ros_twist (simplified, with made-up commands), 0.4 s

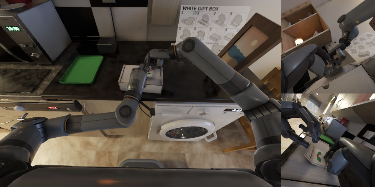R 578 -33 76, 2 41 -91, 32 86 39, 0, tips 24 44 81, 24 49 124, 6 43 75, -13 40 67. L 497 -19 107, 85 -26 -46, -46 5 -89, 15, tips 16 -31 123, 25 -63 124, 6 -62 125, -13 -40 66. Base. Head 1 52. Camera 121 0 440, 61 1 -79, 1 -100 0

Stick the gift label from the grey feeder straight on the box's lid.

right_twist: {linear: {x: 0.001, y: 0.001, z: 0.000}, angular: {x: 0.00, y: 0.00, z: 0.00}}
right_gripper: {position: 0.000}
right_thumb: {thumb_x: 0.000, thumb_y: 0.000, thumb_z: 0.000}
right_index: {index_x: -0.003, index_y: -0.007, index_z: -0.003}
right_middle: {middle_x: 0.000, middle_y: 0.000, middle_z: 0.000}
right_ring: {ring_x: 0.000, ring_y: 0.000, ring_z: 0.000}
left_twist: {linear: {x: 0.000, y: 0.000, z: 0.000}, angular: {x: 0.00, y: 0.00, z: 0.00}}
left_gripper: {position: 0.015}
left_thumb: {thumb_x: 0.000, thumb_y: -0.003, thumb_z: 0.001}
left_index: {index_x: 0.000, index_y: 0.000, index_z: 0.000}
left_middle: {middle_x: 0.000, middle_y: 0.000, middle_z: 0.000}
left_ring: {ring_x: 0.000, ring_y: 0.000, ring_z: 0.000}
cmd_vel: {linear: {x: 0.000, y: 0.000}, angular: {z: 0.000}}
head: {pan: 0.00, tilt: 0.00}
